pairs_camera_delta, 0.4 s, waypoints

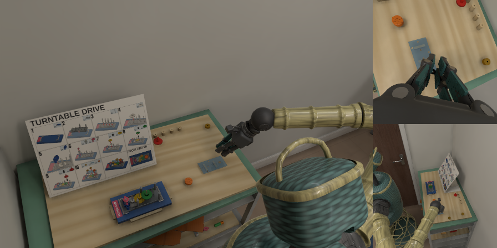R 150 104 1272, -56 53 64, 16 -69 70, 11. Camera 1059, 8 -70 -71

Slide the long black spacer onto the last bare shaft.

position x=-131 y=+40 z=-96 rotation rx=-1.8 ry=+15.2 rz=+12.8 grip=-2
